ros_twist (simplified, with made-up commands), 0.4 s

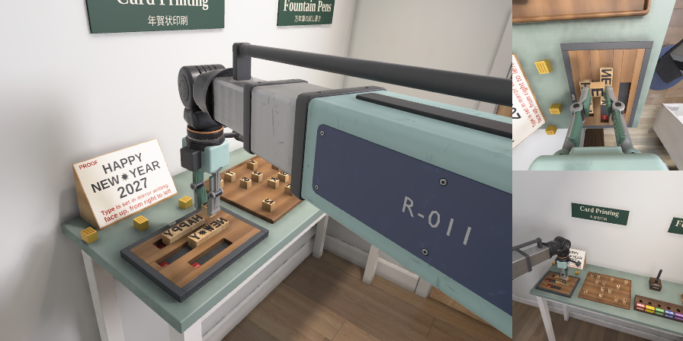R 306 -575 71, 0 -1 -100, -72 70 0, 23. Base. Camera 294 6 434, -12 -89 -44, -99 11 5

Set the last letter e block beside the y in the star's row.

twist: {linear: {x: 0.068, y: 0.108, z: -0.023}, angular: {x: 0.01, y: 0.00, z: -0.01}}
gripper: {position: 0.000}
cmd_vel: {linear: {x: 0.000, y: 0.000}, angular: {z: 0.000}}
